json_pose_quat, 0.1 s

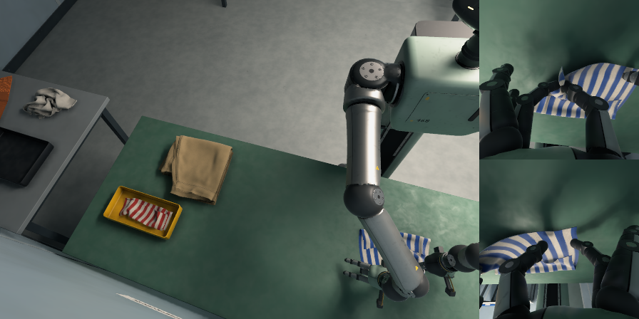R 513 -86 30, -35 -1 -94, 0 -100 0, 36, tips 0 -28 145, 23 100 132, 0 26 147, -23 98 133. L 483 79 56, -2 -5 -100, 13 -99 5, 0, tips 0 13 145, 23 -78 145, 0 -5 145, -23 -77 146. Base. Camera 753 -423 1280, -45 -17 -88, -17 98 -10
{"right": {"position": [0.513, -0.086, 0.030], "rotation": [0.003, 0.984, 0.002, -0.175], "gripper": 0.036, "thumb": [0.000, -0.028, 0.145], "index": [0.023, 0.100, 0.132], "middle": [0.000, 0.026, 0.147], "ring": [-0.023, 0.098, 0.133]}, "left": {"position": [0.483, 0.079, 0.056], "rotation": [0.025, 0.998, 0.064, -0.014], "gripper": 0.000, "thumb": [0.000, 0.013, 0.145], "index": [0.023, -0.078, 0.145], "middle": [0.000, -0.005, 0.145], "ring": [-0.023, -0.077, 0.146]}, "base": [0.000, 0.000, 0.000]}

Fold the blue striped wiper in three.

{"right": {"rotation": [0.003, 0.985, 0.002, -0.174], "gripper": 0.034, "thumb": [0.000, -0.027, 0.145], "index": [0.023, 0.104, 0.128], "ring": [-0.023, 0.103, 0.129]}, "left": {"position": [0.483, 0.078, 0.056], "thumb": [0.000, 0.001, 0.139], "middle": [0.000, 0.010, 0.137]}}
